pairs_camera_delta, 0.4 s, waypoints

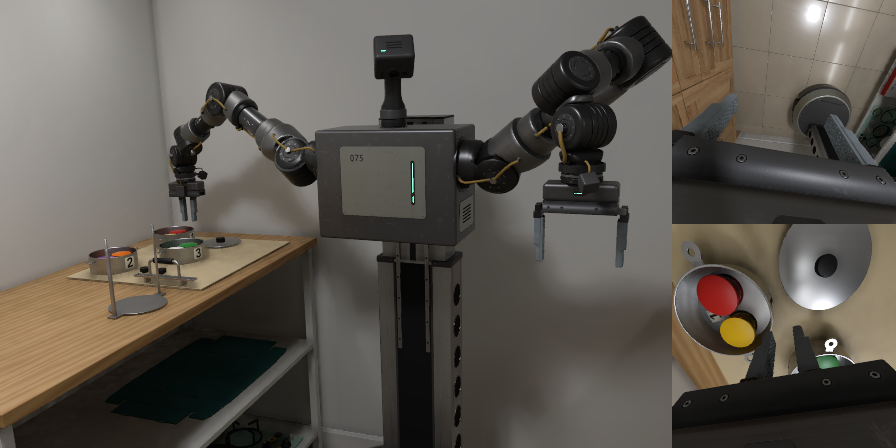R -491 -22 2164, 5 98 19, 95 1 -30, 24. L 394 52 1047, 4 98 21, -89 -5 45, 110. Base. Camera 1368, -4 -98 -21

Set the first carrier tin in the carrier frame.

R: position x=-6 y=-11 z=+30 rotation rx=+0.5 ry=-3.0 rz=-0.3 | L: position x=+0 y=+0 z=+0 | base forward=+0 left=+0 turn_left=+0.0
